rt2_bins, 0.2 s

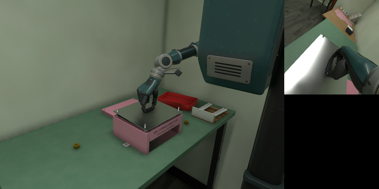R 397 -65 933, 0 1 -100, 5 100 1, 28, tips 16 16 124, 16 75 125, 6 44 68, -9 40 61, -21 40 55. Camera -114 592 1322, 60 -71 -36, -76 -65 3

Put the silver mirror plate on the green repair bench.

0 128 127 141 128 128 128 219 128 128 128 128 128 128 128 128 127 128 128 128 128 127 127
